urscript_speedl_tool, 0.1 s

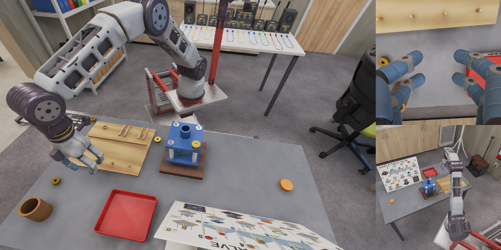R -308 496 278, 1 100 1, 98 0 -21, 41, tips 18 -28 147, 18 29 146, -18 28 146, -18 -28 146. Base. Camera 1422, 3 73 68, 100 -4 0

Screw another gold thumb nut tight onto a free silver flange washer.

speedl(in_tool([-0.098, -0.246, 0.124, -0.01, 0.00, 0.35]), a=5)
rq_move(173)
set_thumb([0.000, 0.000, 0.000])
set_index([0.000, 0.000, 0.000])
set_middle([0.000, 0.000, 0.000])
set_ring([0.000, 0.000, 0.000])
set_base([0.000, 0.000, 0.00])
